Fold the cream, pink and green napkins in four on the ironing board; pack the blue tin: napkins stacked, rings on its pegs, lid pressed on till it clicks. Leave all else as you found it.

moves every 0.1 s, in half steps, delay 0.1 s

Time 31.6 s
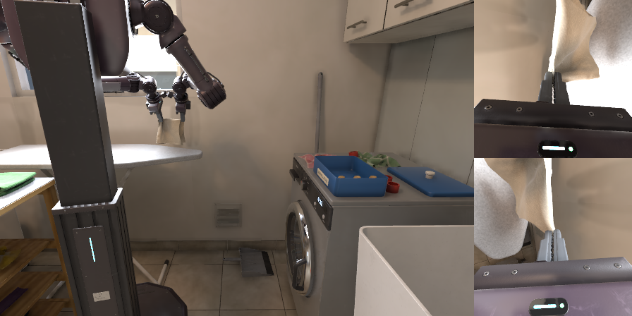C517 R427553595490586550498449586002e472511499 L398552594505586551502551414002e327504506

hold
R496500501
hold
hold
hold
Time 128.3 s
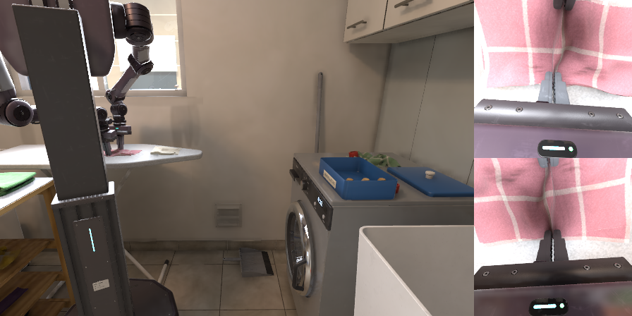C517 R339591588498598483401500511003e389480562 L335591562501598517599501490002e309524466

R503438496517498505500 L500438498504502503500
R503434496529498509500 L500434498508504503500
R500432498535498512500e584470516 L500434498510504504500
R500434498534500514500 L500436502510504504500
R504444503532504514500 L500444512509508506500
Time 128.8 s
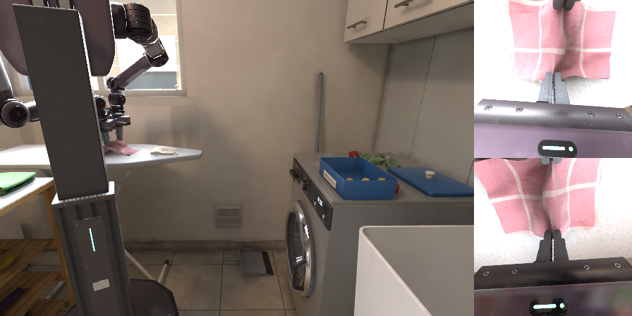C517 R339576588491600502401491509003e408470569 L335576562499598522599504487002e307525463

R509452508528510513500 L501452520509514508500
R516462511518526513500 L501462531508528512500
R520470514508540515500 L500470538508540515500
R526478516503548517500 L500478547510546516500
R529482521503550517500 L502482551510546516500
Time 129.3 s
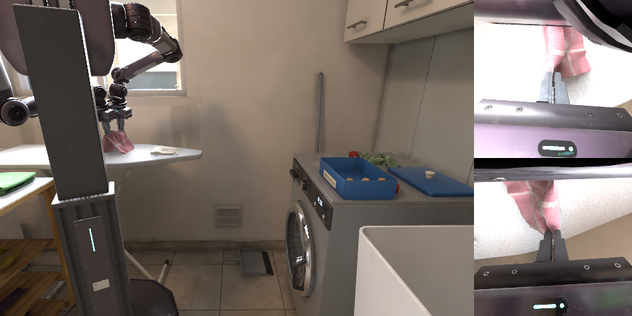C517 R343563590482595525406476524003e424466569 L335564569496595530593514467002e304523469

R529484521502548514500 L504484551509546518500
R529484521502548514500e528502492 L504484551509548518500
R529484521503548517500e528498492 L502484551507548517500
R531486521503550517500 L501484553508546515500
R533486522503550517500 L503484553510546516500
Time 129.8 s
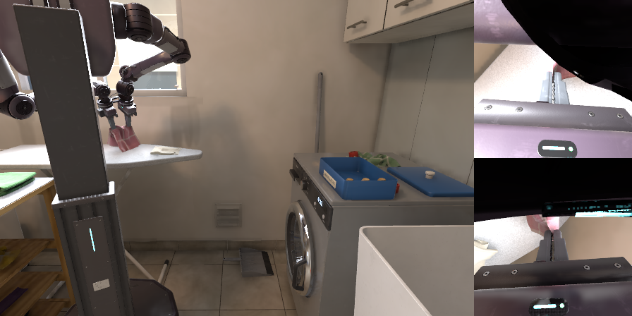C517 R351559597481591536432462562003e434467566 L336560584496592539566532432002e301519481

R533486522504548515500 L504484551509546518500
R531484521504548515500 L502484551509546518500
R531484519503548517500 L501484553510546516500
R531484521503548517500 L504484551508546515500
R529484519504546515500 L504484547508544515500
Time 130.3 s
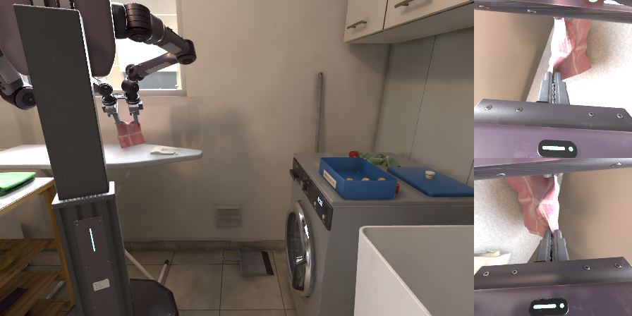C517 R360555604487588546474452584003e441468564 L337556599501588547525546415002e297510494

R521492510503528509500 L502488527507528509500
R506496501502510502500 L497494506
hold
L497498495500498500500
hold
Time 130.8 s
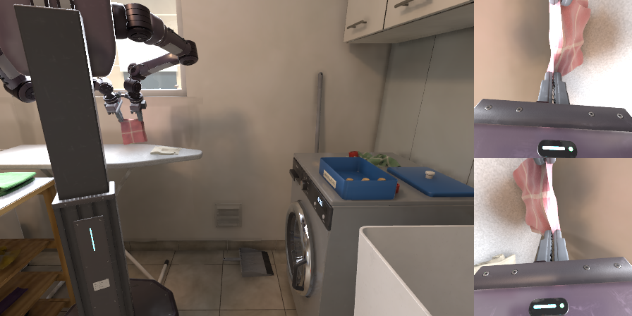C517 R364554607491586550497450586003e442469563 L337554606505586550503550413002e296505499

hold
L498498498
R500498498
B498499500
B489494499
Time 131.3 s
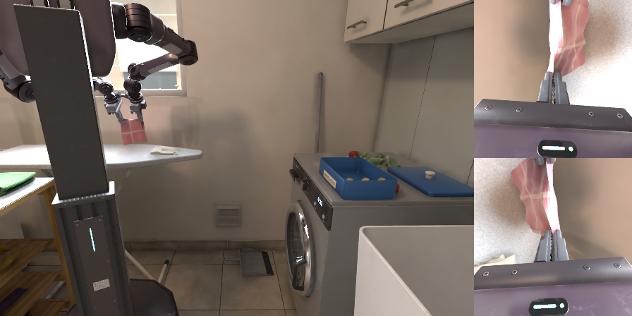C517 R364554607491586550496450586003e442469563 L338554606504587550504550413002e296505500

B476488498
B467483498
B468483498
B479489498
hold
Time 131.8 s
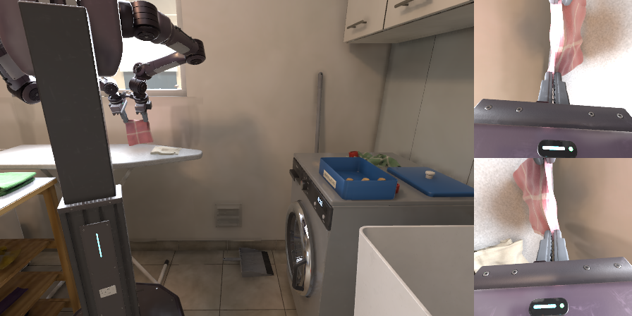C517 R376553598491586550497449586003e454469554 L350554597504586550503550413002e307506491

hold
hold
hold
hold
hold
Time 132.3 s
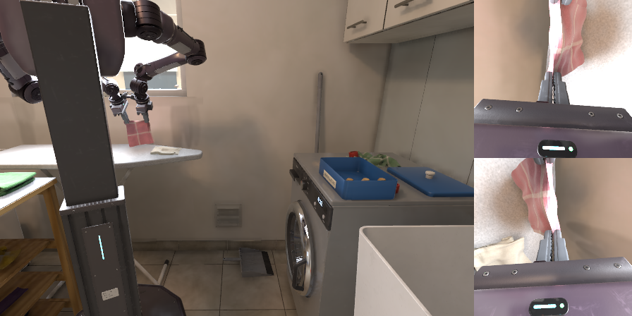C517 R375554599492587549496450587003e454469553 L348555598505587549504549413002e309505491

hold
hold
L491502503500500500500
hold
R498498498 L496500497
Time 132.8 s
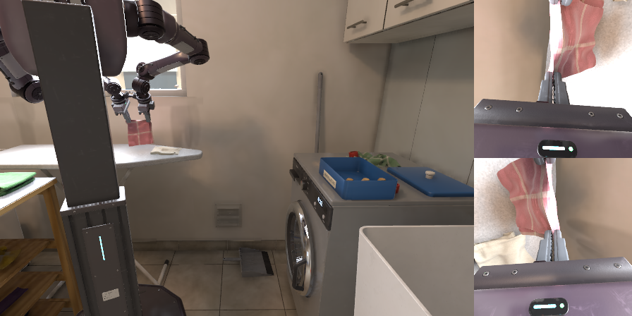C517 R378554597491586550497450586003e455469552 L352554597504586550503550413002e309505490

hold
hold
hold
hold
R495524483504500499500 L497522481504500499500
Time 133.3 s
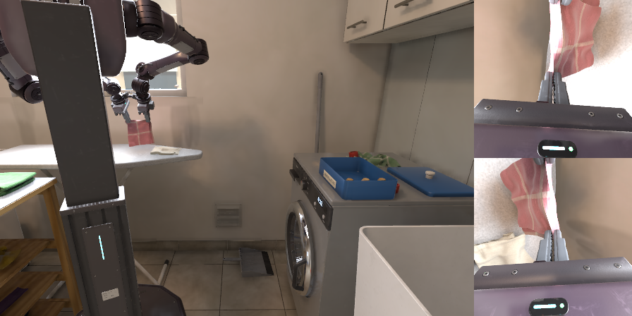C517 R378553597491586550497450586003e456469552 L351554597504586550503550413002e309505490

R496550465508500499500 L500546465509500497500
R496560453510500500500 L502558454510502500500
R498554453510500500500 L502554454510502500500
R500554453510500500500 L502556452510500500500
R500554453510500502500 L502554454510500500500
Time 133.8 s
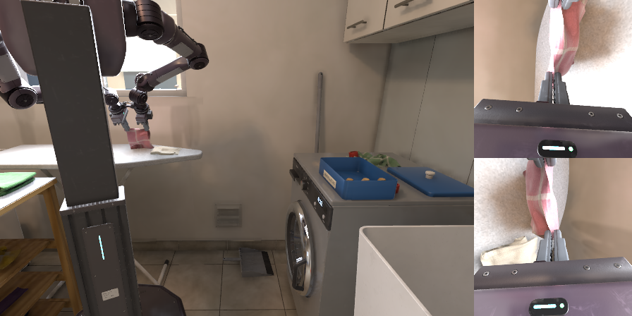C517 R377566589492583555497444583003e455475551 L352566589505583556503556417002e302510482

R500552453508500501500 L500552453510500500500
R502548454508500501500e479512505 L500546453508500499500
R500542451508500501500 L500544451508500499500
R500538453508500499500 L500540451508500499500
R500536453 L500536451
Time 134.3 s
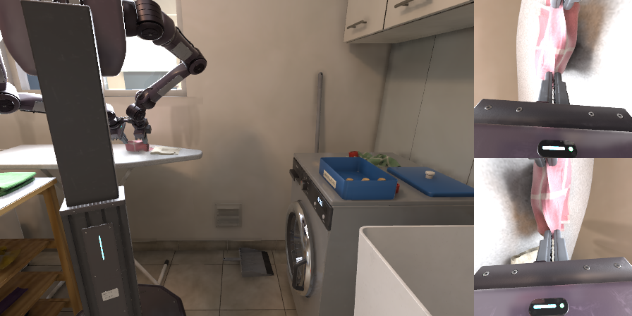C517 R378579577491578562498438578003e451479551 L352580576505578563503562422002e295513473

R499530455502498500500 L501530458502500500500
R501526458 L499528459
R500522462500500500521 L500522462500500500522
R500512476 L500510476
R500502488 L500502490
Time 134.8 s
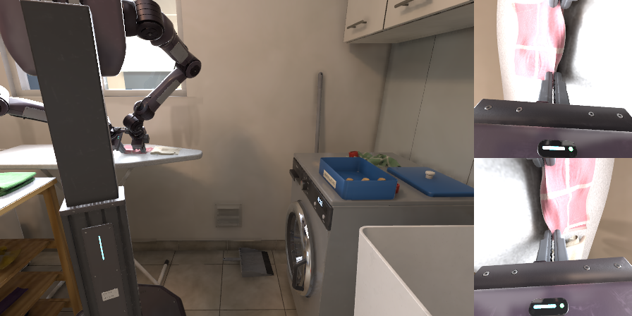C517 R378588566491577564497436577003e445483551 L353588565505577564503564423002e292514467

hold
hold
hold
L499498496
R498498498
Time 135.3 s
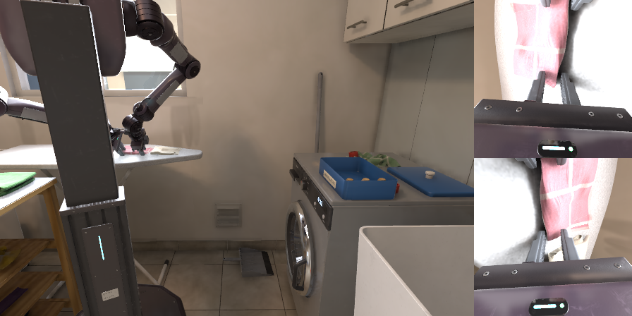C517 R378588565491577563497436577024e445484551 L353589564505577564503564423024e292514467

hold
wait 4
L500498498
L502498498
hold
hold
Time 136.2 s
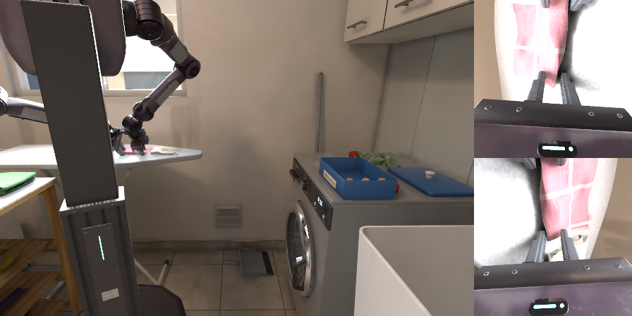C517 R378588565491577563497436577024e445484551 L353589564505577564503564423024e292515467

hold
R501478482 L495478481
R506458466500502502500 L492458464500498500503
R507456473499506504500 L478454460501488494503
R508464489497512508503 L463458465500476486506
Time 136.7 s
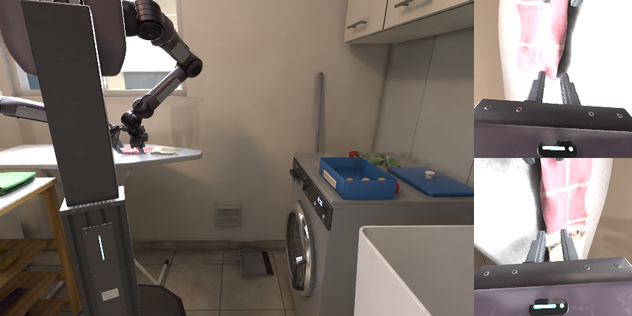C517 R379583561491577563498437577024e447482551 L352583559505577564505564423024e288514464

R511474508492520513500 L446464473499464480500
R514480525489526514500 L433468479500454476503
R515482531489528516500 L426470479500448474500
R515482531489528516504 L427470478500448474504
R513482531489528516500 L427470476499448471500
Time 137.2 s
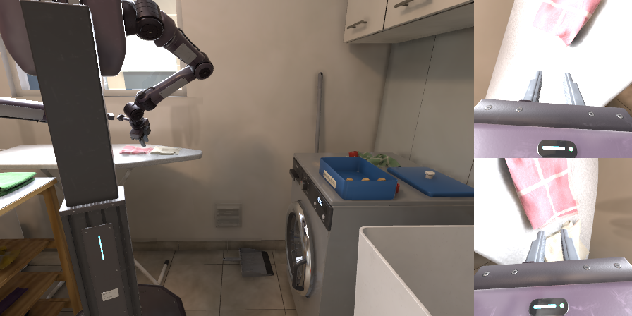C517 R382577566494581558523445580024e460484544 L335574552495577564547558434037e282514450

R513482531489528516505 L425470477499450471504
R513480531489528516500 L425470477500450474500
R513480531489530516500e506506491 L427470478500448474504
R513482531489530516500 L429472476498448473500
R513482531489528516500 L429470476498450473504
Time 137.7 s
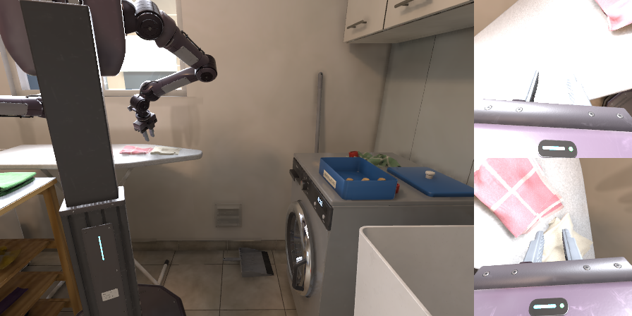C517 R386572575496587550552459575029e466487537 L315565546486579559585540467045e282514434

R513482529489528516500 L429470476500450474500
R513480529489528516503 L429470478500448474503
R513480531489528514500 L429470478500448474500
R513480531489528514504 L427470476498450473504
R511482530489528516500 L427470476498450473500
